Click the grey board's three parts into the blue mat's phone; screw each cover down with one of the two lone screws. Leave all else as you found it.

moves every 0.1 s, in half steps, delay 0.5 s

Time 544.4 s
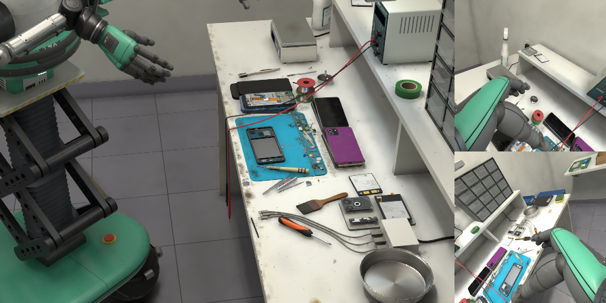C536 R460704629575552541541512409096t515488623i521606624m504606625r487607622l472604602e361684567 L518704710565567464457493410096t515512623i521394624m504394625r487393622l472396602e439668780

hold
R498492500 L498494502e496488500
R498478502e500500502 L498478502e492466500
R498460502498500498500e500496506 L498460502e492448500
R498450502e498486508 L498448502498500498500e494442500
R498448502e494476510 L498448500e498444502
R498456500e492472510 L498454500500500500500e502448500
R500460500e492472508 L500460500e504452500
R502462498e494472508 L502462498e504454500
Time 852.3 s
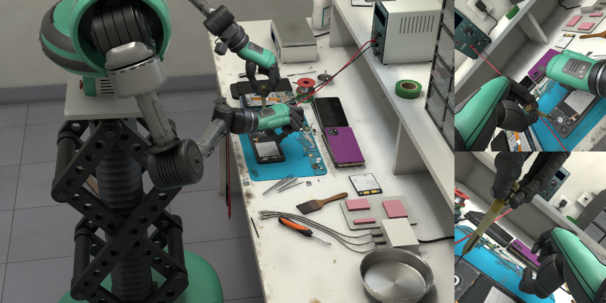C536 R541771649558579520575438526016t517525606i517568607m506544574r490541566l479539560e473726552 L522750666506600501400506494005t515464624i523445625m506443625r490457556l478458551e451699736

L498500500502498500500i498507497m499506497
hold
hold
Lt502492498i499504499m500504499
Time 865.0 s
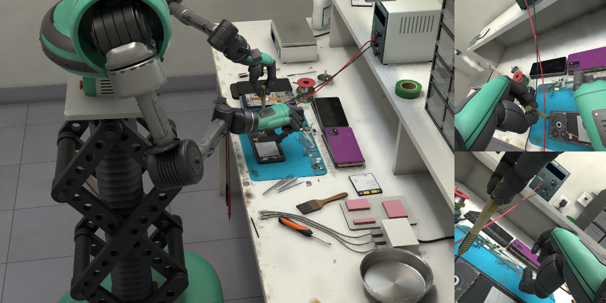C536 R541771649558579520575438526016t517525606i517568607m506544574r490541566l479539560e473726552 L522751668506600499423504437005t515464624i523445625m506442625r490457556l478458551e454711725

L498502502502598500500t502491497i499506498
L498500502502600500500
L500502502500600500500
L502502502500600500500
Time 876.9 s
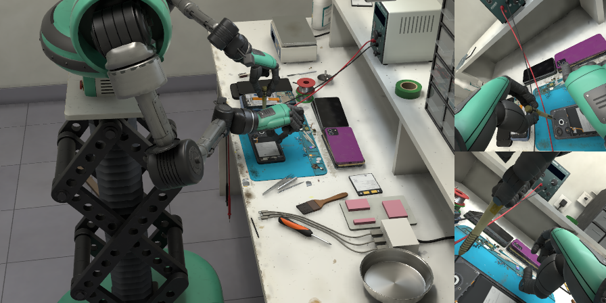C536 R541771649558579520575438526016t517525606i517568607m506544574r490541566l479539560e473726552 L523751667503600505404504472006t515464624i524444625m506442625r490458560l479460554e454700735

L502500504498578500500
L504500504498572500500
L502500502498572500500
L502500502500574500500
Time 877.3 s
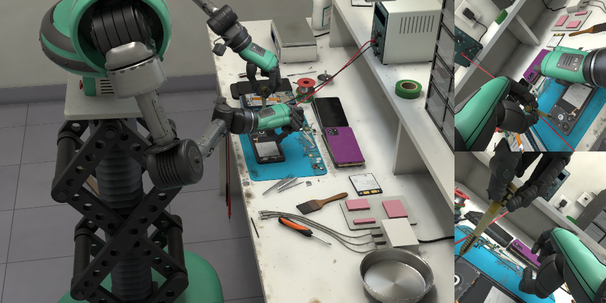C536 R541771649558579520575438526016t517525606i517568607m506544574r490541566l479539560e473726552 L523752667505600503410503544006t515464624i524444625m506442625r490458560l479460554e449685745

L502500500500580502500
L502500500500590502500t499497499
L502502500500598502500
L502500500500600502500
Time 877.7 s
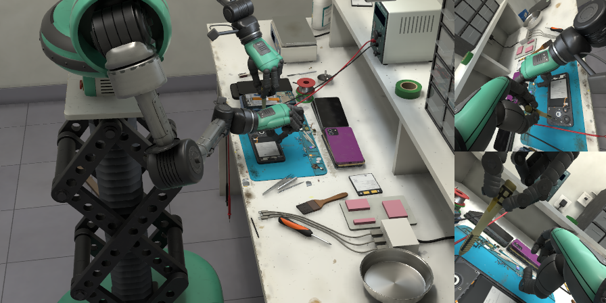C536 R541771649558579520575438526016t517525606i517568607m506544574r490541566l479539560e473725553 L523752668505600499448503586007t516464624i523443625m506442625r490458560l479460554e454678746

L502500498500600502500
L502500498500600500500e579510446
L502500498502600500500
L502500500504598500500e573492441
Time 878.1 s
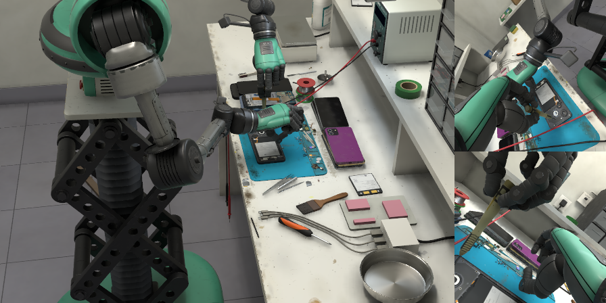C536 R541771649558579520575438526016t517525606i517568607m506544574r490541566l479539560e473725553 L523752668504600497508503600007t516464624i523443625m506442625r490458560l479460554e464683741

L502500500504598500500
L502500500502600500500
L500500498502600500500e553480446
L502500498504600500500e552456452
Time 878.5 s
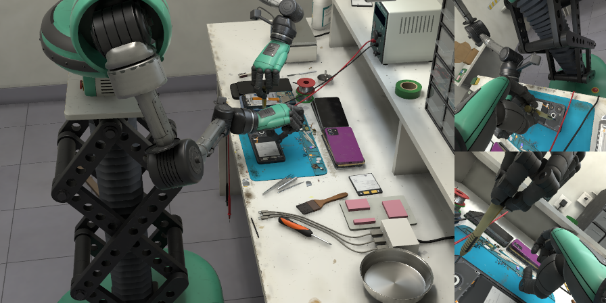C536 R541771649558579520575438526016t517525606i517568607m506544574r490541566l479539560e473726553 L523752668500600494573504568007t515465624i523444625m506442625r490458560l479460554e480686730

L502498500504588500500e544452462
L502500498502570500500e531456471
L500500500500544500500
L500498500e508484492
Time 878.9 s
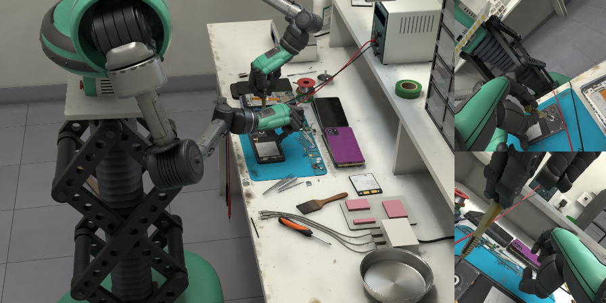C536 R541771649558579520575438526016t517525606i517568607m506544574r490541566l479539560e473726553 L523752667496600495600504502007t515465624i523444625m506442625r490458560l479460554e492683718

hold
hold
hold
L500494500
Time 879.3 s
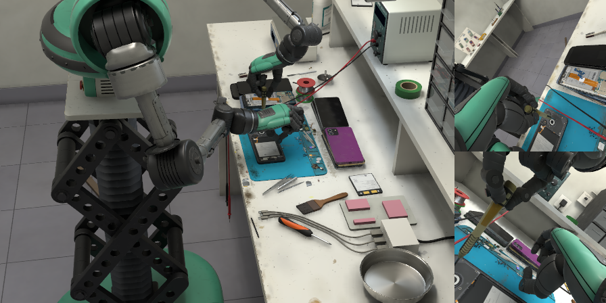C536 R541771649558579520575438526016t517525606i517568607m506544574r490541566l479539560e473726552 L523752667495600499584504446007t515465624i523444625m506442625r490458560l479460554e499674712

L500490500500496500500
L500490502500476500500
L498496504500450500500
L496500506500424500500
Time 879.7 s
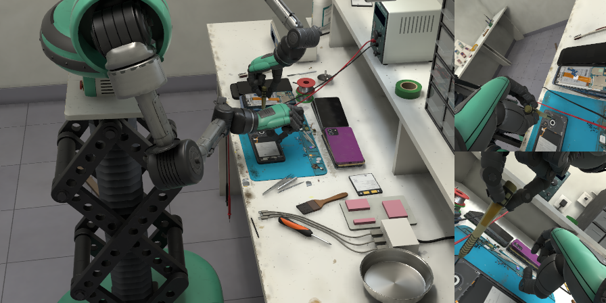C536 R541771649558579520575438526016t517525606i517568607m506544574r490541566l479539560e473726552 L523752667495600499582504443007t515465624i523444625m506442625r490458560l479460554e499673711

L496500508500404500500e466508548
L496498506498394500500e455504558
L494498504498392500500
L492498502498392498500
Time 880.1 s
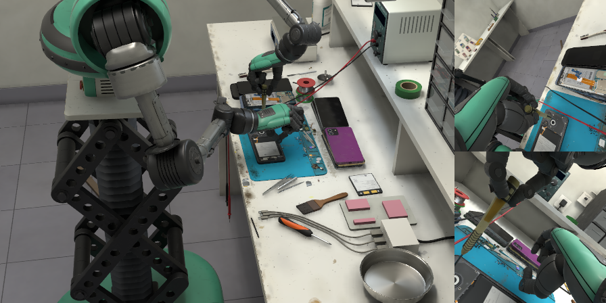C536 R541771649558579520575438526016t517525606i517568607m506544574r490541566l479539560e473726552 L523750668495600498591504459007t515465624i523444625m506442625r490458560l479460554e498674714

L492500502498392498500e427496571
L494498500498394500500e423488567
L494498498498394500500
L494500496498392498500
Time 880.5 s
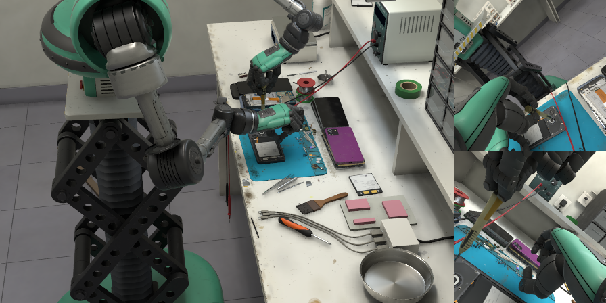C536 R541771649558579520575438526016t517525606i517568607m506544574r490541566l479539560e473725552 L523750669498600495594504533007t515465624i523444625m506442625r490458560l479460554e489676725

L494500494498394498500
L496498494498408498500e438476531
L498498494498422498500
L498498494498430498500
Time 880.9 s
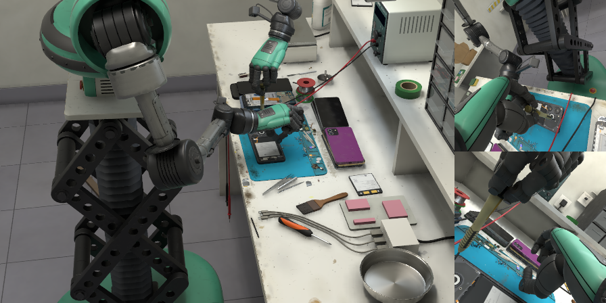C536 R541771649558579520575438526016t517525606i517568607m506544574r490541566l479539560e473726552 L522750669501600496543503590007t515465624i523444625m506442625r490458560l479460554e473675739

L498500492498432498500e468506509
L498500492498434500500e468524505
L500500494500434500500e472538499
L502500496500424500500e476550493
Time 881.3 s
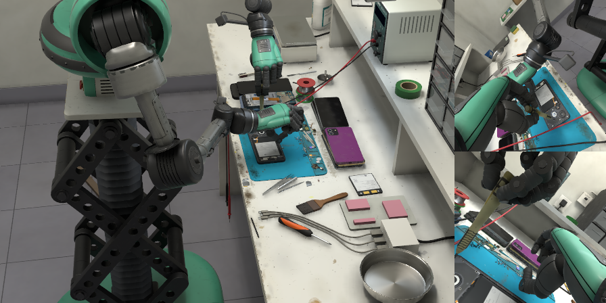C536 R541771649558579520575438526016t517525606i517568607m506544574r490541566l479539560e473726552 L521750668505600498475503597007t515465624i523444625m506442625r490458560l479460554e460670746

L506500494500414498500e485566483
L508500494500404498500
L510500496500396498500
L510500496502392498500
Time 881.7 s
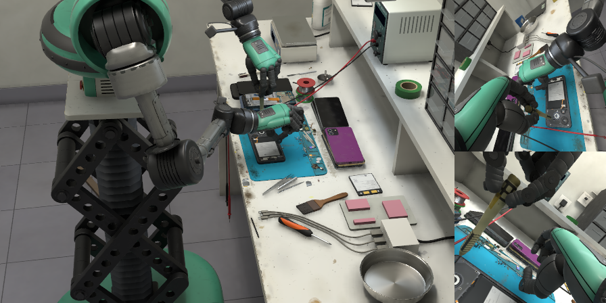C536 R541771649558579520575438526016t517525606i517568607m506544574r490541566l479539560e473726552 L521750667505600500433503574007t515465624i523444625m506442625r490458560l479460554e453675747

L510502496502390498500
L508502498502400500500e552582416
L504502498502420500500e543560426
L502500498502446500500
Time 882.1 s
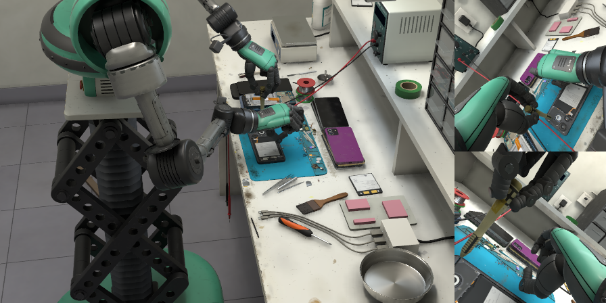C536 R541771649558579520575438526016t517525606i517568607m506544574r490541566l479539560e473726552 L522751666504600502401504514007t515465624i523444625m506442625r490458560l479460554e453689742

L500502500502474502500
L500500500502492502500
Lt499497500m500501500
hold
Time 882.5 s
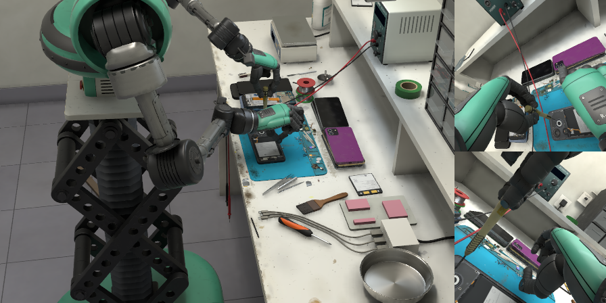C536 R541771649558579520575438526016t517525606i517568607m506544574r490541566l479539560e473726552 L524751665502600505416504446007t515465624i523444625m506442625r490458560l479460554e462706726

Lt499493498i500503499m500503499
Lt500492498r500500498l500500499
Li500504499m500504499l500499498
Lm499505498r500499497
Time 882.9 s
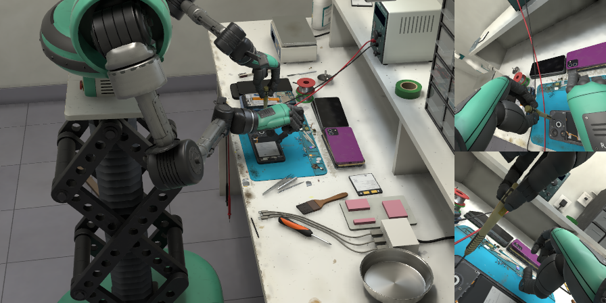C536 R541771649558579520575438526016t517525606i517568607m506544574r490541566l479539560e473726552 L524751665501600505423504436007t515465624i523444625m506442625r490458560l479460554e464709723

Ll500499498
Lr499499498
hold
Lm500503499
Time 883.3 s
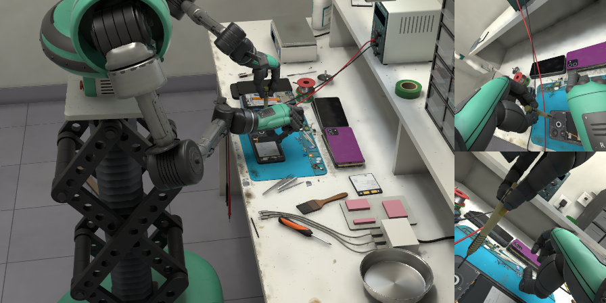C536 R541771649558579520575438526016t517525606i517568607m506544574r490541566l479539560e473726552 L524751665501600506423504437006t514464624i524444625m507442625r490458559l478459553e464709723

Lt501494498
L498500502r500500501
L492502506l501500501
L492502508
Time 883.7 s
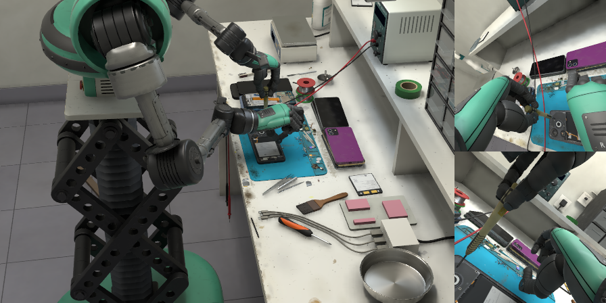C536 R541771649558579520575438526016t517525606i517568607m506544574r490541566l479539560e473726552 L524751665501600506423504437005t514464624i524445625m506442625r490457556l478458551e464709723

hold
hold
Lt501493498m500504498r500500499l500500499
Lt501492498i499504499m500505498
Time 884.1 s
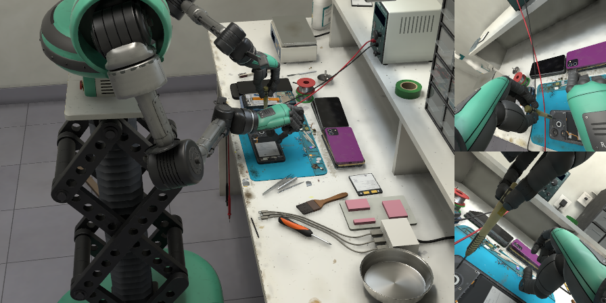C536 R541771649558579520575438526016t517525606i517568607m506544574r490541566l479539560e473726552 L523751666501600506423504437006t515464624i524445625m506442625r490457557l478458552e464709723

hold
hold
hold
Lt501494498m500503498
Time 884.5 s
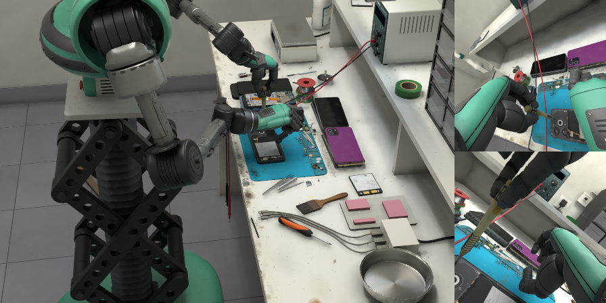C536 R541771649558579520575438526016t517525606i517568607m506544574r490541566l479539560e473726552 L523751666501600506423504437006t515464624i524445625m506442625r490457557l478458552e463708724

Lt501495499i499503499m500503499l501500501
Lt501496499i499502499m500502499r500500501l501501501
Lr500501502l501501502
Lr500501502
Lr500501502l500500502
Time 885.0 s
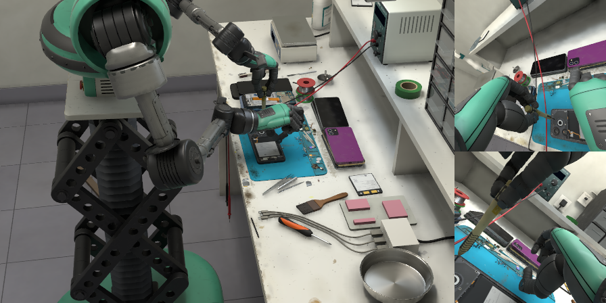C536 R541771649558579520575438526016t517525606i517568607m506544574r490541566l479539560e473726552 L523751667501600506423504437005t515464624i524445625m506442625r490457557l478458551e463708724

Lt500496499
Lr500500501l500500501
hold
hold
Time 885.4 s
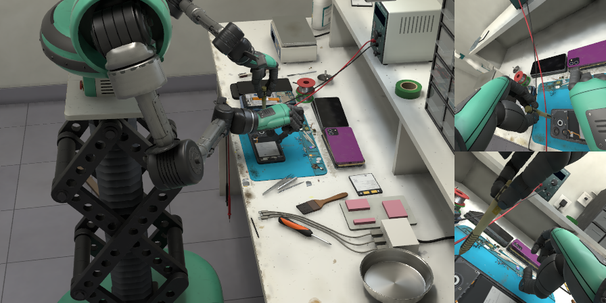C536 R541771649558579520575438526016t517525606i517568607m506544574r490541566l479539560e473726552 L523751666501600506423504437006t515464625i524444625m506442625r490458559l479459553e463708724

L498500498
L496500496
hold
hold
hold
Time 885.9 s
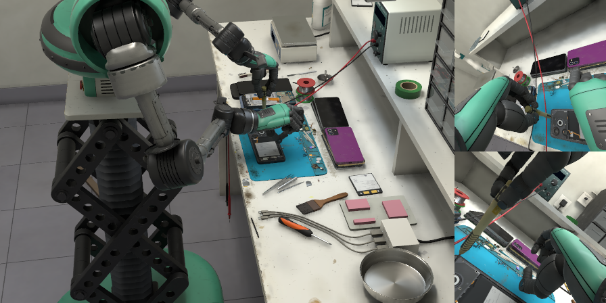C536 R541771649558579520575438526016t517525606i517568607m506544574r490541566l479539560e473726552 L523751666501600506423504437006t515465625i524444625m506442625r490458560l478459554e463708724

hold
L502498500
hold
hold
L500500500
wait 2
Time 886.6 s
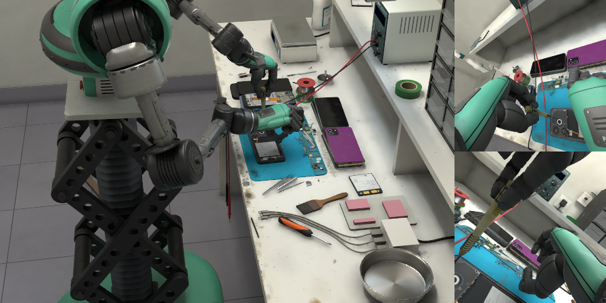C536 R541771649558579520575438526016t517525606i517568607m506544574r490541566l479539560e473726552 L522751666501600506423504437006t515465625i524444625m506442625r490458560l478459554e463709723

hold
L500502500
hold
L500502500
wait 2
L500498500
L500496500
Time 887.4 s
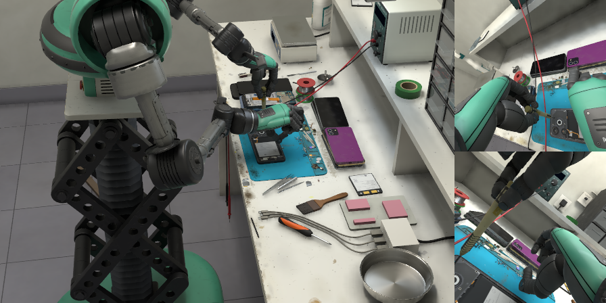C536 R541771649558579520575438526016t517525606i517568607m506544574r490541566l479539560e473726552 L523752666501600506423504437006t515465625i524445625m506442625r490458560l478459554e463709723

L498496500
hold
hold
hold
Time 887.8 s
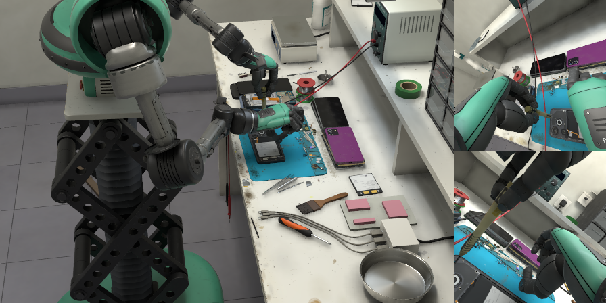C536 R541771649558579520575438526016t517525606i517568607m506544574r490541566l479539560e473726552 L523752666501600506423504437006t515465625i524445625m506442625r490458560l478459554e463709723

hold
hold
L500500498
hold
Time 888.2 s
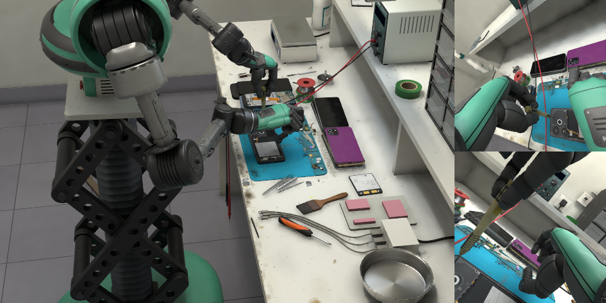C536 R541771649558579520575438526016t517525606i517568607m506544574r490541566l479539560e473726552 L523751666501600506423504437006t515465625i524445625m506442625r490458560l478459554e463709723

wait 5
L502498502
hold
hold
L500500500
hold
hold
